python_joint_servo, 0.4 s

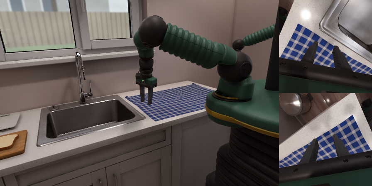R joints 74 60 76 114 -70 59 -36, 470 -318 998, 13 2 -99, -93 36 -11, 40. L joints 76 64 78 112 -72 62 -38, 472 340 997, 14 -3 -99, 93 36 12, 41. Torso joints 722. Base. Camera -354 761 1339, 87 -40 -30, -43 -90 -5
right.servo_j([1.283, 1.049, 1.321, 1.993, -1.215, 1.037, -0.621])
right.gripper.move(0.040)
left.servo_j([1.334, 1.113, 1.357, 1.963, -1.256, 1.084, -0.669])
left.gripper.move(0.041)
torso.move(0.722)
base.move(0.000, 0.000, 0.000)

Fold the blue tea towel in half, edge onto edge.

right.servo_j([1.356, 1.057, 1.323, 2.121, -1.227, 1.090, -0.857])
right.gripper.move(0.048)
left.servo_j([1.409, 1.130, 1.360, 2.085, -1.275, 1.150, -0.905])
left.gripper.move(0.044)
